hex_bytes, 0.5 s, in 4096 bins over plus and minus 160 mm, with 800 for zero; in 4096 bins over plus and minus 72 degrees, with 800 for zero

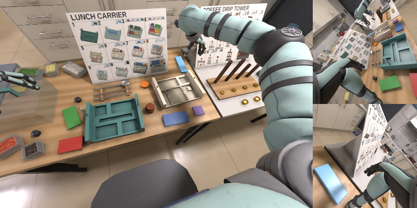R 216 384 534, -4 100 -1, 93 4 37, 77, tips 13 -5 105, 18 84 105, 3 85 105. L -364 292 174, 0 100 -1, -53 -1 -85, 81, tips 13 10 103, 18 -89 104, 3 -90 105. Base. Camera 505, 6 86 50, 100 -6 0

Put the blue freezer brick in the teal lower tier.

93F81FA208067FF9000C18008008008008008008008008007FD803801800800800000800800800800800800800800800800800800
